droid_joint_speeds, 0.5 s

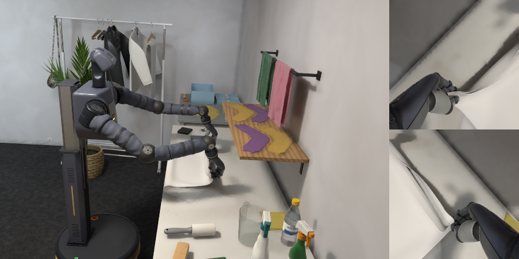R joints 61 18 -44 53 52 -76 -2, 686 -193 191, -27 0 -96, 89 39 -25, 0, tips 16 53 119, 21 61 126, 4 48 121, -12 51 122, -28 53 109. L joints 61 30 -49 56 53 -73 11, 684 263 191, -26 2 -96, -96 10 27, 0, tips 17 -48 121, 22 -59 126, 5 -55 125, -13 -50 122, -28 -52 109. Torso joints 689. Base. Camera 540 -1775 1042, 2 94 -35, 100 0 6

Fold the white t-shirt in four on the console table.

[0.17, -0.28, 0.00, -0.78, 0.05, 0.19, -0.35, 1.00, 0.000, 0.000, 0.000, 0.000, 0.000, 0.000, 0.000, 0.000, 0.000, 0.000, 0.000, 0.000, 0.000, 0.000, 0.000, 0.11, -0.28, -0.02, -0.65, 0.01, 0.14, -0.28, 1.00, 0.000, 0.000, 0.000, 0.000, 0.000, 0.000, 0.000, 0.000, 0.000, 0.000, 0.000, 0.000, 0.000, 0.000, 0.000, 0.000, 0.000, 0.000, 0.000]
